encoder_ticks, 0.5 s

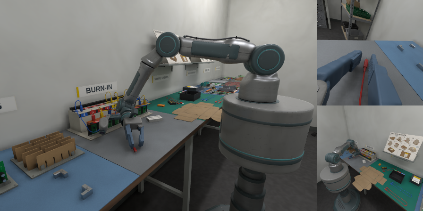R joints -24 75 74 55 83 22, 429 398 830, -72 57 -40, 59 80 9, 23. Torso joints 244. Base. Camera -16 880 1177, 53 -80 -27, -83 -55 0
1776,2906,2889,2677,2987,2293,23,244,0,0,2048

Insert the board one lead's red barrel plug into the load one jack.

1773,2929,2862,2670,2993,2295,23,244,0,0,2048
